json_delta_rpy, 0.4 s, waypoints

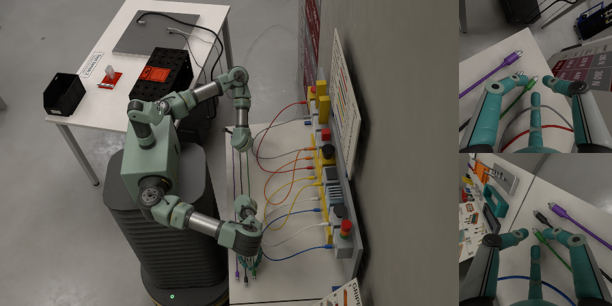R 364 -325 850, 0 -74 -67, 0 67 -74, 28, tips 0 -22 147, 19 11 146, -19 11 147. L 363 357 850, 0 75 -67, 0 67 75, 28, tips 0 22 147, 19 -11 147, -20 -11 147. Base. Camera 447 -1100 2553, -7 62 -78, 99 -2 -11

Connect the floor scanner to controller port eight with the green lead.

{"right": {"position": {"x": 21.1, "y": -17.8, "z": -20.6}, "rotation": {"roll": -0.5, "pitch": 0.0, "yaw": 0.0}, "thumb": {"thumb_x": 0.0, "thumb_y": -0.4, "thumb_z": -0.1}, "index": {"index_x": -0.3, "index_y": -0.1, "index_z": -0.1}, "middle": {"middle_x": -0.5, "middle_y": 0.3, "middle_z": 0.3}}, "left": {"position": {"x": 22.4, "y": 15.7, "z": -19.5}, "rotation": {"roll": -0.5, "pitch": 0.6, "yaw": 0.0}, "grip": 0.21, "index": {"index_x": 1.0, "index_y": -0.6, "index_z": -0.1}, "middle": {"middle_x": 0.0, "middle_y": 0.0, "middle_z": 0.1}}}
